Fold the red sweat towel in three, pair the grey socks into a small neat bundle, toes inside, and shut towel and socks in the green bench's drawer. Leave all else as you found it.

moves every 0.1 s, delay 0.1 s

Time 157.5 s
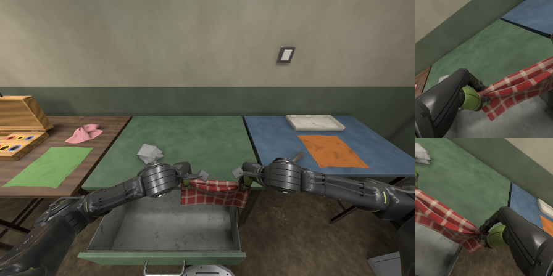C541 R529618320484598492500508600000t515535626i524548625m509551627r490543556l478542551e612578279 L479619319515599497501496400000t515466626i524450626m506450627r490457556l478459551e402601282 E500541

R486497484484501498500 L487496484483499501500e491487505
R481504478487501498500 L481504479483499500500e480483497
R476511473489501499500 L476511475482498500500e471482490
R474515469490501499500 L473516471481498500500e471488483
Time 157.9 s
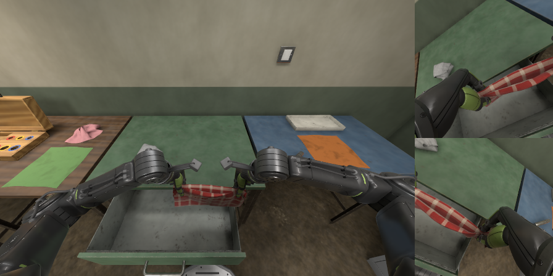C541 R522618312486595471501529596000t515534626i524547625m509551627r490543556l478542551e605577288 L472619311515595473502472404000t515466626i524450626m506450627r490457556l478459551e398596284 E500541

R474516468490501499500 L474517470481498499500
R476518469491501499500 L476519470482499499500
R478520472493501499500 L478521472485499500500
R484526475496500500500 L484527476490499501500
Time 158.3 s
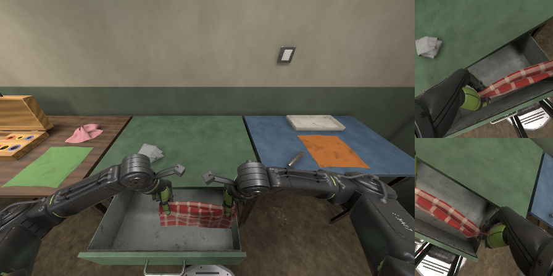C541 R512625298487590459503542591000t515534626i524547625m509551627r490543556l478542551e595584293 L462626298516584449504448415000t515466626i524450626m506450627r490457556l478459551e387593275 E500541

R491533479499500501500 L491533480
R497538483502499503500 L497538484500501501500
R500540486504499503500 L500540486503502501500
R502540488505499503500e508517481 L500541489506502501500
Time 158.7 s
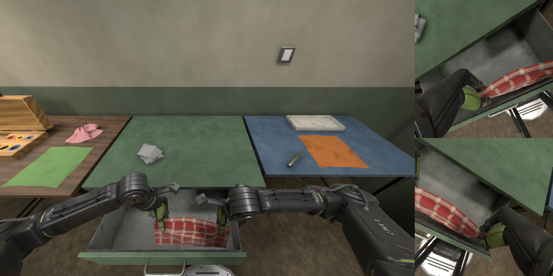C541 R508640290485590458501542591000t515534626i524547625m509551627r490543556l478542551e591594290 L459641290515581444504443418000t515466626i524450626m506450627r490457556l478459551e383595265 E500541

R501539491506499502500e506514483 L500539491509502500500e499513477
R501536497506499500500e502513487 L501535496512502500500
R500533503506499499500e498511490 L501533502515501499500
R500531509507499499500e496510493 L500530509517501499500
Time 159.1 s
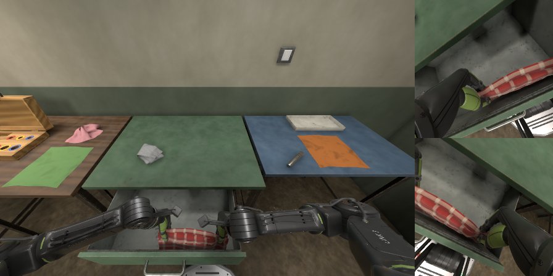C541 R508657288485593465499535594000t515534626i524547625m509551627r490543556l478542551e593600284 L458658288514589456502455411000t515466626i524450626m506450627r490457556l478459551e382600256 E500541

R500530514509499498500e494510495 L500529513518501500500
R500529518511500497500e492511496 L501528518517501501500
R500527522513500498500e491510497 L501527521515501502500
R500526523513500498500e492509497 L501526523514500502500
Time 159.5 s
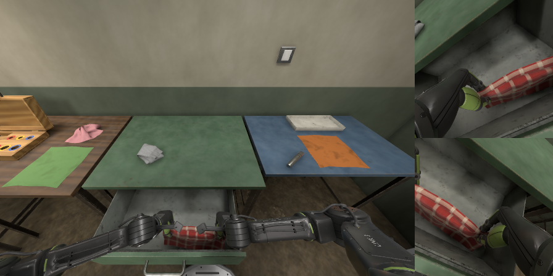C541 R508670296488597478499522598000t515534626i524547625m509551627r490543556l478542551e591605281 L458671295512597478501478402000t515466625i524450626m506450627r490457556l478459551e383604250 E500541

R500525522512500498500e491509497 L501524523513500502500
R500523522511500499500e491508497 L500522522511500502500
R500522521510500499500e491508497 L500521521510500501500
R500519519508500499500e492507498 L501519519508500500500
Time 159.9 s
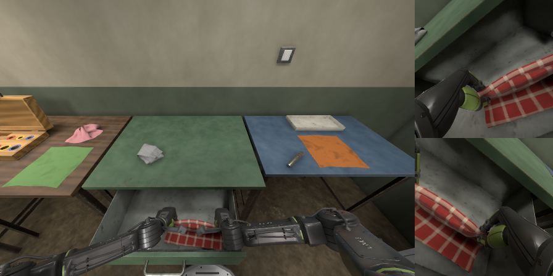C541 R508682306491599495499505600000t515534626i524547625m509551627r490543556l478542551e587609280 L458682306509599495501495400000t515465625i524450626m506450627r490457556l478459551e388610249 E500541

R501515515506500500500e493505499 L500515516506500500500
R501510510504500500500 L500510512504500501500
R500506506503500500500 L500506507503500500500
hold
